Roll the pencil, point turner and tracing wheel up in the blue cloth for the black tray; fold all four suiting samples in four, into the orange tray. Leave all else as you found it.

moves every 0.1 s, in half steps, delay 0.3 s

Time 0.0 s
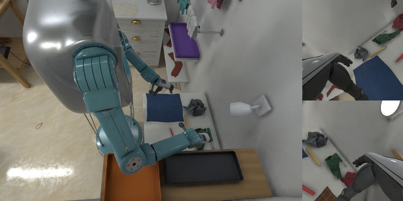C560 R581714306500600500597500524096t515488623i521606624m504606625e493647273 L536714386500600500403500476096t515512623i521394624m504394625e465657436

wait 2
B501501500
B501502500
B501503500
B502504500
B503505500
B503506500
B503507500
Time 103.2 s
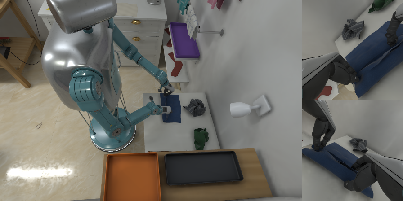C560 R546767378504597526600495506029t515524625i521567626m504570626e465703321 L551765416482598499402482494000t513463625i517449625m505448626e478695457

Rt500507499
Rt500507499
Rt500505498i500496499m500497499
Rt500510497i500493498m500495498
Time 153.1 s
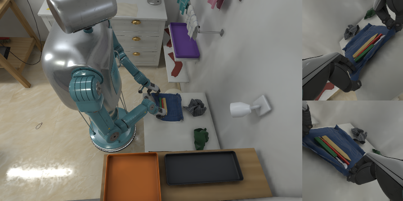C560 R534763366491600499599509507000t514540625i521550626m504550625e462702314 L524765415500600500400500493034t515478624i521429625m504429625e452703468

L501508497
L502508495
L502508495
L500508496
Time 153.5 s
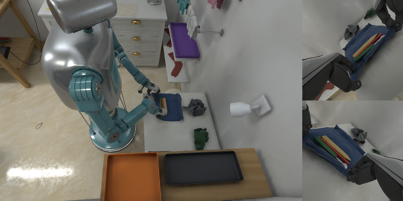C560 R534763366491600499599509507000t514540625i521550626m504550625e462702314 L524766415500600500400500493034t515478624i521429625m504429625e452703467

L501508497
L499506498
hold
L500502500
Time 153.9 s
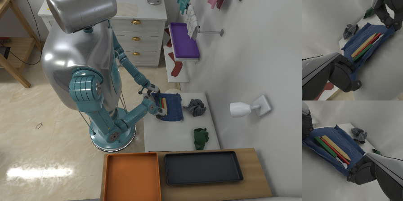C560 R534763366491600499599509507000t514540625i521550626m504550625e462702314 L524767414500600500400500493034t515478624i521429625m504429625e452703466

hold
Lt500498500i500502500m500502500
L502502499t500496500i500504500m500504500
L504502500m500504500
L504502500i500504500m500504500
L504502500t500497500i500504500m500504500
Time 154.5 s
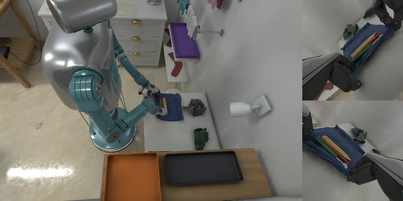C560 R534763366491600499599509507000t514540625i521550626m504550625e462702314 L525768414500600500400500493031t515476624i521430625m504430625e452703466

L505502502i500504500m500504500
L505502502t500497500i500504500m500504500
L505502502t500497500i500504500m500504500
L506502499i500504500m500504500
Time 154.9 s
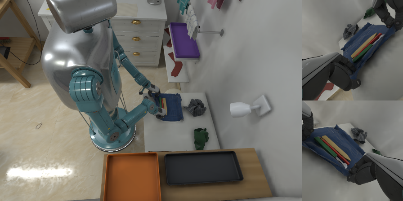C560 R534763366491600499599509507000t514540625i521550626m504550625e462702314 L526768414500600500400500493023t515473624i521435625m504435625e453703466

L506502499t500497500i500504500m500504500
L504502500t500497500i500504500m500504500
L504502500t499497500i500504500m500504500
L504502500t499497500i500504500m500504500
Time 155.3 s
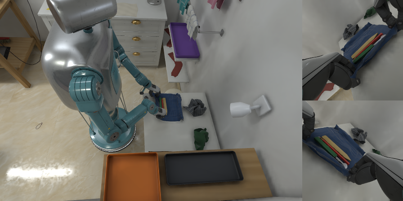C560 R534763366491600499599509507000t514540625i521550626m504550625e462702314 L527768414500600500400500493015t516470624i521440625m504440625e454703465

L504502500t500496500i500504500m500504500
L504502500i500504500m500504500
L504502500t500496500i500505500m500505500
Lt500496500i500505500m500505500
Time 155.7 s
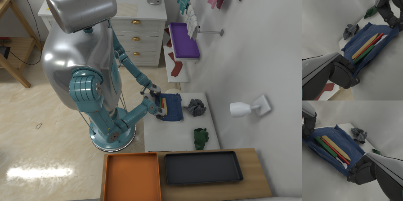C560 R534763366491600499599509507000t514540625i521550626m504550625e462702314 L528768414500600500400500493007t515466624i521444625m504445625e455703465

Lt500496500i500505499m500505500
Lt500495500i500505499m500505500
Lt500494500
Lt500496499i499503499m500501499
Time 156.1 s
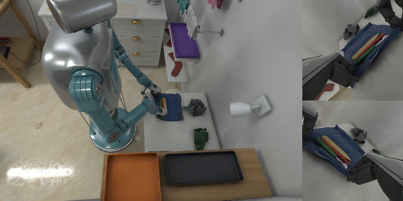C560 R534763366491600499599509507000t514540625i521550626m504550625e462702314 L529768414500600500400500493000t515463625i522449626m504450625e455703465

Lt501491497i499507498m500504498
Lt501487496i498509497m500505498
Lt501486496
hold
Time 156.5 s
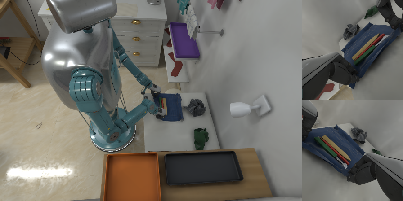C560 R534763366491600499599509507000t514540625i521550626m504550625e462702314 L529767414500600500400500493000t515463625i521450626m504452625e455703465

Lm501504498
hold
Lt502484495i500510496
Lt503478492i499514494m501506496
Lm501507496
Lt502477491
L498502501
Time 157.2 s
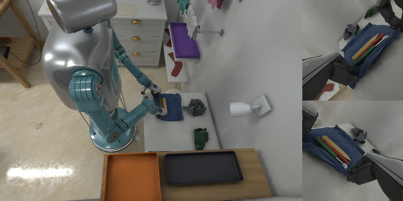C560 R534763366491600499599509507000t514540625i521550626m504550625e462702314 L529767414500600500400500493000t515463625i522451625m504453626e455703465

L501498502501500502500
L503494501500500504500
L504490500501500506500
L504488500501500506500
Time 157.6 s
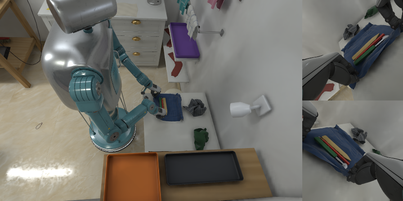C560 R534763366491600499599509507000t514541625i521550626m504550625e462702314 L529767414500600500400500493000t515463625i523453625m505453626e455703465

L506488499499500507500
L505488502
L505488502500500504500
L504490500501500506500
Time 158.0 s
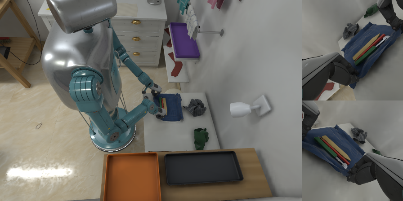C560 R534763366491600499599509507000t514541625i521550626m504550625e462702314 L529765414496600500400496493000t515463625i523453625m505453626e457702465

hold
hold
hold
R504494500500500504500 L504496500500500504500
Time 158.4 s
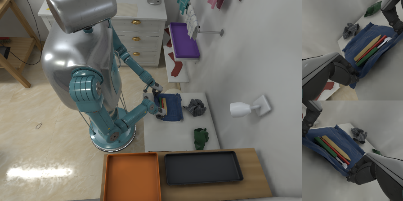C560 R534763366491600499599509507000t514541625i521550626m504550625e462702314 L530763414492600500401492493000t515463625i523453625m505453626e459702465

R509490500501500506500 L509490500499500507500
R511488500500500509500 L512488501499500507500
R511488500500500509500e523494498 L512488501500500509500
R511488500500500509500 L512488501500500509500
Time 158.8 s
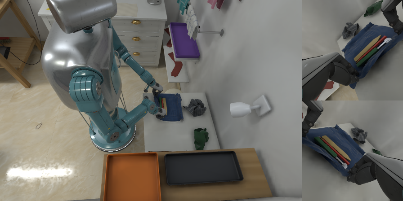C560 R534763366490599499599510507000t514541625i521550626m504550625e464702314 L531763414489599500401489493000t515463625i523453625m505453626e460701465

R511488500500500509500 L512488501500500509500
R509488500500500509500 L510490502500500509500
R511488500499500507500 L512488503500500509500
R513494501500500509500 L514492502500500509500
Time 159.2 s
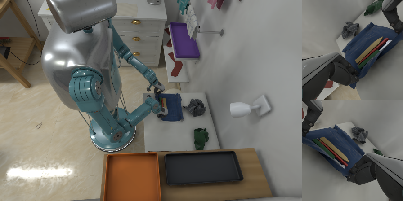C560 R536760366483599499598517507000t514541625i521550626m504550625e468701314 L533760415484599499402484493000t515463625i523453625m505453626e464700464

R516498502500500511500 L518498501500500511500
R518498501499500512500 L518500501499500512500
R518500501499500512500 L518500501499500512500
R518500501499500512500 L518498501499500512500
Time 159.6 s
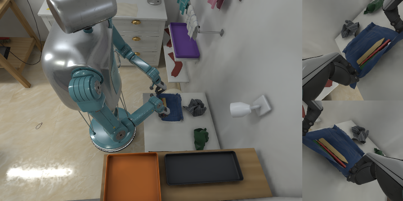C560 R539758366477597499597523507000t514541625i521550626m504550625e473700316 L535758415477597499403477493000t515463625i523453625m505453626e469699463

R518498501499500512500 L518498501500500511500
R518498501499500512500 L517500504500500511500
R518500501501500513500 L518500501499500512500
R518502501500500511500 L516502502499500512500
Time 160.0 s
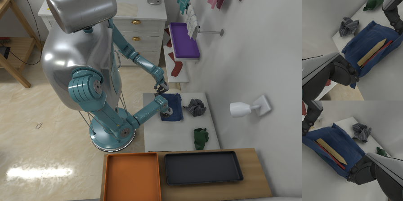C560 R542758367469595498595531506000t514541625i521550626m504550625e479698320 L539758415469595498405469494000t514463625i523453625m505453626e474697460

R515506500500500509500 L516504502500500511500
R513508501500500509500 L513506501500500509500
R513506501500500509500 L513508501500500509500
R513506501500500509500 L513508501500500509500
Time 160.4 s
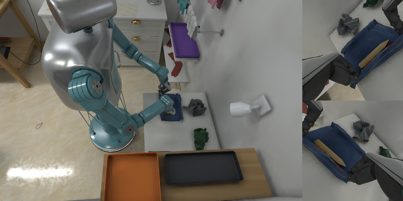C560 R545758367461592498592539506000t514541625i521551626m504550625e484696323 L542758416461592498408461494000t514463625i523453625m505453626e480694457

R513506501500500509500 L513506501500500509500
R509504500
hold
L500500500
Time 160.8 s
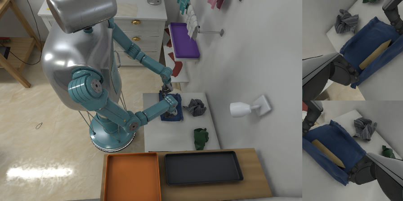C560 R548760367455589497589545506000t514541625i521551626m504550625e489693327 L545760416455589497411454494000t514463625i523453624m505453626e484691453

hold
L503500501
R506502499 L507502501
R513504501499500498500 L512504501499500498500
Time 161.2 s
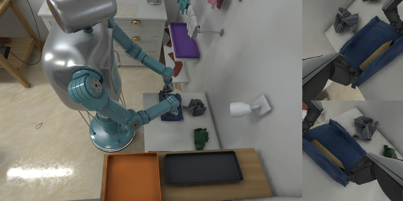C560 R548760367453588497588547506000t514541625i521551626m504550625e490693327 L545760416453588497412453494000t514463625i523453624m505453626e485691453

R516504502 L514504502500500496500
R513504501500500496500 L514504502
R515504500 L516504502501500497500
R515506500500500496500 L516506502500500496500
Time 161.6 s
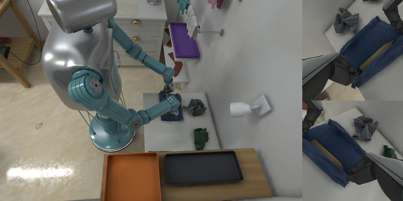C560 R550760367454589497589546506000t514541625i521551626m504550625e491692328 L547760416454589497411454494000t514463625i523453624m505453626e486690452

R513506501 L513506501
R509508500 L509508500501500497500
R508508499501500497500 L507508501501500497500
R508508499500500496500 L507508501500500496500
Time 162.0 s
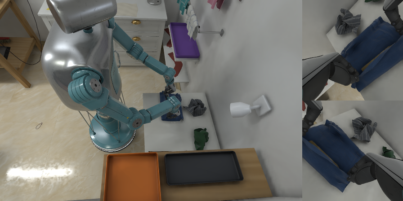C560 R554762367456590497590544506000t514541625i521551626m504550625e492691330 L550761416456590497410456494000t514463625i523453625m505453626e488688450

R509508500500500496500 L510508502
R507508501 L507508501499500498500
R504506500499500498500 L504506500499500498500
hold
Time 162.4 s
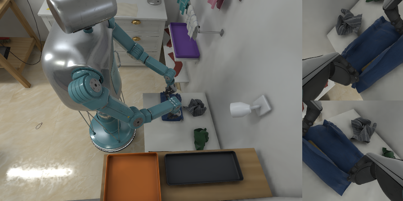C560 R555763367458591497591542506000t514541625i521551626m504550625e493691330 L552763416458591498409458494000t514463625i523453625m505453626e488688449

L500500500
hold
Rt503521492
R502500499500500496500t502514494i499491496m500498498 L503502501500500496500t502484494i498505497m499502497
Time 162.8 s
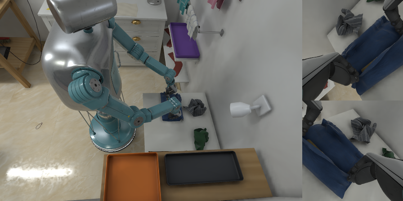C560 R556764367459591497591541506000t514541625i521551626m504550625e493691331 L553764416459591497409459494000t514463625i523453625m505453626e489688449

R504502500501500493500t502501498i500502499m500506499 L504502500500500491500t501496497i498495500m499493499
R504502500500500491500t501492500i500510500m500510500 L504502500500500491500t501504499i499489501m499486500
R504502500500500491500t501491500i500511500m500511501 L503504501500500491500t501506499i499487500m500486500
R504504500501500488500t501490501i500510500 L504504500501500488500t501507501i499487500m500491501
R506502499501500488500t500496500i500504500m500503500 L507502501501500488500t500503500i500494500m500497500
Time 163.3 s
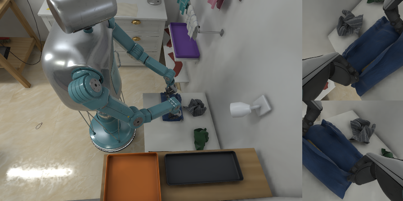C560 R557764367462593498592538506000t514541624i521552625m504553624e492691330 L554764416463593497407463494000t514462624i522450625m504449624e487689450

R507500501501500487500 L509500500501500487500
R507502501501500487500i500499500m500499500 L506500499501500487500i500501500
R507502501501500487500 L506502499501500488500
R506500499501500488500 L507500501500500489500
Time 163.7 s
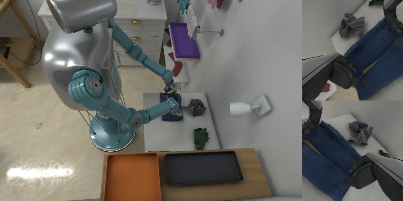C560 R559765367470595498595530506016t515532624i521562625m504562625e490693329 L555765417470595498405470493015t515468624i521437625m504438625e485690451

R504500500501500493500 L504502500499500494500
L500502500500500496500
L500500500
hold
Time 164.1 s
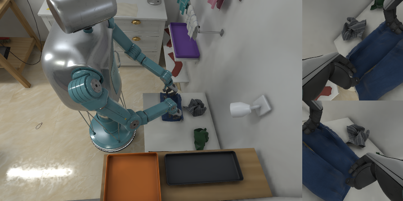C560 R560765368479598499597521507015t515532624i521562625m504561625e488694327 L557765417478598498403478493014t515468624i521438625m504438625e483692452

hold
hold
R504500500499500494500t500494500i500506500m500506500 L506500499500500496500t500507500i500493500m500493500e503498507
R511498500501500488500t500489500i500511500m500512500 L511498500501500488500t500513500i500488500m500488500
R513498499501500487500t500488500i500512500m500512500 L512498501501500487500i500489500m500489500
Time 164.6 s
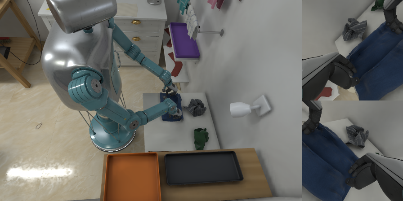C560 R560765368479598499598521507015t515532624i521561625m504561625e488694327 L557765417480598499402480493014t515468624i521438625m504438625e483692452

R512496501500500485500t500492500 L511496500501500487500i500493500
R509490500500500485500 L511488500502500484500
R508480499502500484500 L508480499502500484500
R508476499502500484500 L506476499500500485500
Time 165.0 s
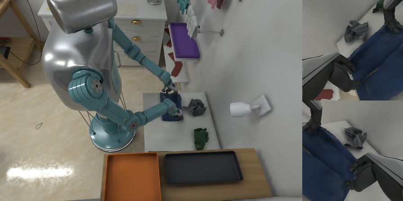C560 R563765368487599499599513507036t515521624i521572625m504572625e486696327 L559765417487599499401487493037t515479624i521427625m504427625e482693454

R506476499502500484500 L505476498500500485500
R506476499502500484500 L507476497502500484500
R508478499500500485500 L507478497502500484500
R513486499500500489500e501498493 L514486496501500488500
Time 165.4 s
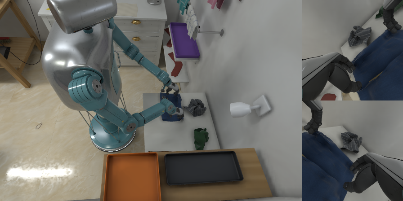C560 R565761368498600500600502507040t515519624i521574625m504574626e483697324 L561761417498600500400498493040t515481624i521426625m504426625e479694456

R520494500 L521494497
R523500498501500497500 L524498496501500497500
R523502498501500497500 L524500496501500497500
R523500498500500496500 L522500495498500496500
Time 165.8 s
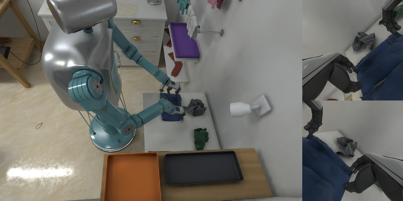C560 R567757367508600500599492507040t515519624i521574625m504574626e482697323 L564757416508600501401508493040t515481624i521426625m504426625e479694456

R522498501 L522500495498500496500
R513500501 L513502499
hold
hold
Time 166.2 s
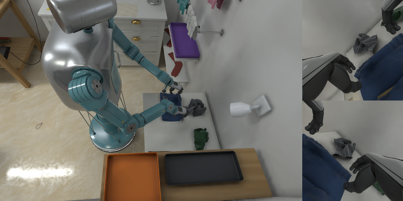C560 R573757367510600501599490507040t515519624i521574625m504574626e485696324 L569757415510600501401510493040t515481624i521426625m504426625e482693453

hold
R504506500 L506506499
R511514500 L513514499
R513516501 L514516498
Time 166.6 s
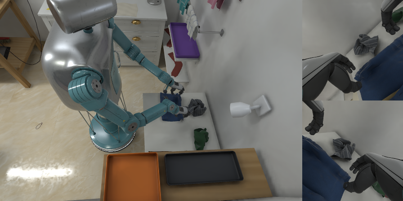C560 R574757367510599501599490507040t515519624i521574625m504574626e486695325 L570757415510599501401510493040t515481624i521426625m504426625e482692453

R513516501 L513516499
R514514502 L514514498
R512516501 L513516499
R507516501 L508516499
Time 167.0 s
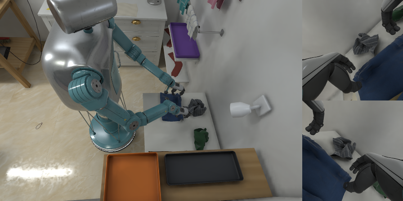C560 R577760367510600501599490507040t515519624i521574625m504574626e488694327 L573760414510599501401510493040t515481624i521426625m504426625e485691449

R504516500 L503516501
R502516499 L500516500
R500516500 L499516498e508492494
R498516501 L500516500e511490495
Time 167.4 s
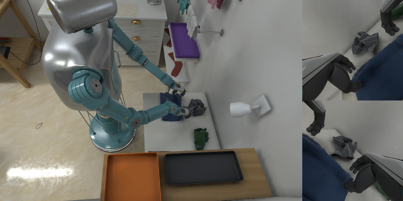C560 R578763368510599501599490507040t515519624i521574625m504574626e490693330 L575763415510599501401510493040t515481624i521426625m504426625e487689446

R498514501 L501514502e510492493
R500510500 L498510501e504494494
hold
Lt500500501
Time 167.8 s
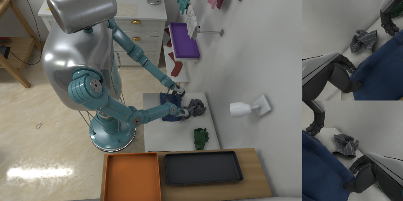C560 R578767368510600501599490507040t515519624i521574625m504574626e491693332 L575767414510599501401510493040t515481624i521426625m504426625e489687444

hold
Rt501504500i500497500m500497500 Lt500499501i500502500m500502500
R499504498t501506500i500495500m500495500 L500502500t501496500i500504500m500505500
Ri500495500m500495500 Lt501495500i500504500
R497504499t500505500i500495500m500494500 L498504501t500495500i500504500m500505500
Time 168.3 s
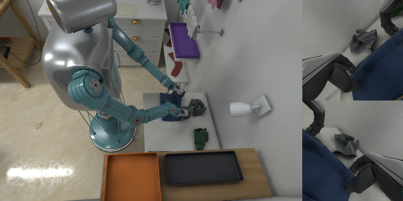C560 R578767368510600501599490507040t514519624i521574625m504574626e491692332 L575767414510599501401510493039t515480624i521426625m504426625e490687444

R497504497t500504500i500495500m500494500 Lt500495500i500504500m500505500e503498507
R497504497t500504500i500495500m500494500 Lt500496500i500504500
Rt500504500i500495500m500494500 L499504503t501495500i500504500m500505500
R497504497t500504500i500495500m500494500 L496504502t500495500i500504500m500505500
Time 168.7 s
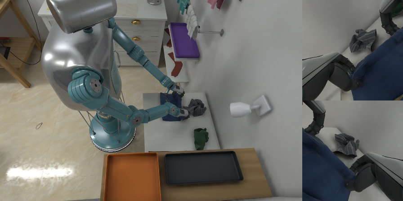C560 R577767368510600501599490507027t515525624i521567625m504566626e491692332 L574767414510599501401510493028t515475624i521431625m504433625e490687444

Rt500505500i500495500m500494500 Lt500495500i500504500e503498507
Rt500505500i500495500m500494500 L498504501t500495500i500504500m500505500
R499504498t500505500i500495500m500494500 L498504501t500495500i500504500m500505500
Rt500505500i500494500m500494500 Lt500494500i500504500m500505500
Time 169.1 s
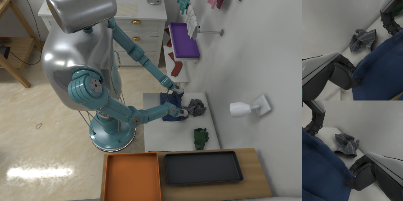C560 R577767368510599501599490507017t515528624i521561626m504559626e490693332 L574767414510599501401510493019t515471625i521436625m504438625e490686446

Rt500505500i500494500m500494500 Lt501494500i500505500m500505500
R499504498t500506500i500494500m500494500 Lt501494500i500505500m500505500
Rt500506499i500494499m500494499 Lt500494499i500505500m500505500
Rt500506500i500494499 Lt500494500i500505500m500505500
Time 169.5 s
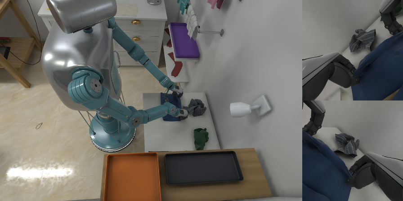C560 R577767368510599501599490507005t515533625i521555626m504552626e490693332 L573767414510599501401510493008t515466625i521441625m504444625e490686446

Rt500504500m500498499 Lt500494500i500505500m500505500
Rt500507498m500496498 Lt500494500i500506500m500505500
Rt501512496i499492497m501494497 Lt500497499i500507499
Rt501514496i498491497 Lt500495498i500505498m500503498
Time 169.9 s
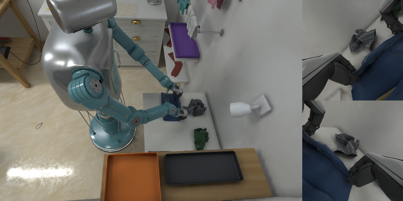C560 R577767368510599501599490507000t515535626i522551626m504550627e490693332 L574767414510599501401510493000t515461626i521446626m504449626e490686446

Lt501490497i499506498m501505498
Lt501485495i499506497m501505497
Lt501483495i499507497m501506497
R499504498500500500500
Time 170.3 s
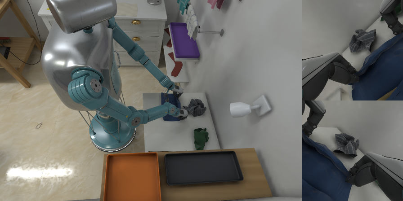C560 R577767368510599501599490507000t515536625i521550625m504549626e490693332 L574767414511599501401511493000t515463626i521450626m504450626e490686446

hold
Rt501515495i500491497m500493497 Lt501482494i499508497
Rt502519493i499489495m500492496 Lt502478492i499510495m500507496
Rt502520493i499488495 Lt502477492
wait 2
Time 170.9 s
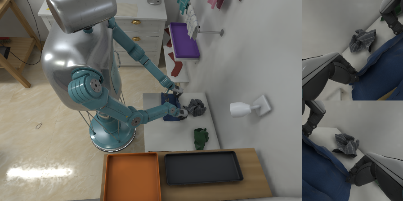C560 R577767368510599501599490507000t515537625i521550626m504548626e490693332 L574767414511599501401511493000t515463626i521450625m504451626e490686446

R497498499 L497498503
R496492500 L496492502
R496486500 L496488502
R497484499 L497484499
R497486499 L497484499
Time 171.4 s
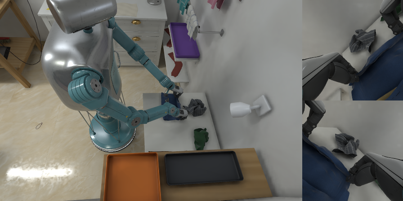C560 R577767367510599501599490507000t516537625i522550626m503547626e489694331 L573767414510599501401510493000t514463626i521450625m504451626e490687448

R497486499 L498486501
R497486499 L497486499
R498486501 L497486499
hold
